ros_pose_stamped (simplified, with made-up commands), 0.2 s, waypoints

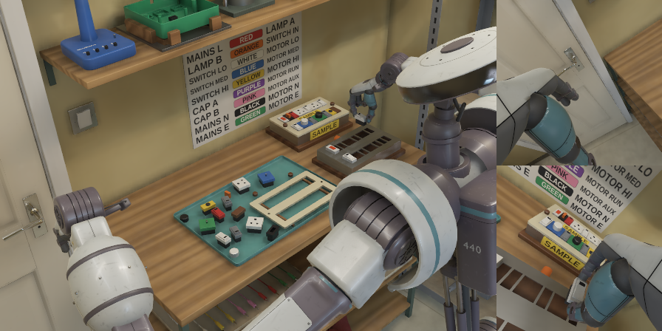R 746 -602 134, 0 -1 -100, 100 1 0, 24, tips 21 29 153, 22 89 154, 9 56 79. L 589 575 289, 0 0 -100, -100 0 0, 119, tips 21 14 152, 30 -130 154, 6 -130 154. Base. Camera -496 923 1249, 65 -51 -56, -65 -76 -5
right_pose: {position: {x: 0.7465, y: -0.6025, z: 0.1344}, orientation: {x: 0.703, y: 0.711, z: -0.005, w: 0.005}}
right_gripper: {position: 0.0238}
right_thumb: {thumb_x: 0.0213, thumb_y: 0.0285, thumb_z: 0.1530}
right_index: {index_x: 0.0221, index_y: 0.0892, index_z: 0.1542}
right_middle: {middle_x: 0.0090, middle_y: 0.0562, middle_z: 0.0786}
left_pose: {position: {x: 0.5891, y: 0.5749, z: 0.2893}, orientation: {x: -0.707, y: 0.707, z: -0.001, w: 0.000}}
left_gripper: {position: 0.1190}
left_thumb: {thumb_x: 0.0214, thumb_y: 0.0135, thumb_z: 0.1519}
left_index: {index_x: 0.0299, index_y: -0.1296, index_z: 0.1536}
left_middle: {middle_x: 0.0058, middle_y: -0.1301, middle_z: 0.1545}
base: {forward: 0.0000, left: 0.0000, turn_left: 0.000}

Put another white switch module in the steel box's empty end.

right_pose: {position: {x: 0.7379, y: -0.6327, z: 0.1224}, orientation: {x: 0.709, y: 0.705, z: -0.005, w: 0.005}}
right_gripper: {position: 0.0082}
right_thumb: {thumb_x: 0.0224, thumb_y: 0.0444, thumb_z: 0.1500}
right_index: {index_x: 0.0238, index_y: 0.0750, index_z: 0.1515}
right_middle: {middle_x: 0.0090, middle_y: 0.0563, middle_z: 0.0786}
left_pose: {position: {x: 0.5890, y: 0.5749, z: 0.2888}, orientation: {x: -0.707, y: 0.707, z: 0.000, w: 0.000}}
